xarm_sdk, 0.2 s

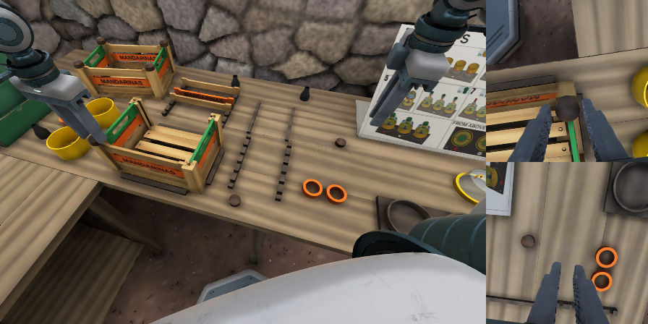R 377 -445 218, 0 0 -100, -82 57 0, 18. L 603 231 156, 0 0 -100, 57 82 0, 43. Base. Head -18 54. Camera 123 -24 559, 55 -18 -81, -32 -95 0
right.set_servo_cartesian([377.4, -444.8, 217.6, -179.9, 0.0, -124.7])
right.set_gripper_position(118)
left.set_servo_cartesian([602.8, 230.9, 155.7, 180.0, 0.0, 145.3])
left.set_gripper_position(283)
base.move(0.0, 0.0, 0.0)
head.move(-18.5, 54.3)

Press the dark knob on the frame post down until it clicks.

right.set_servo_cartesian([377.5, -444.6, 217.6, -179.9, 0.0, -124.7])
left.set_servo_cartesian([602.9, 231.1, 162.8, 179.9, -0.1, 145.3])
base.move(-0.1, 0.0, 0.0)
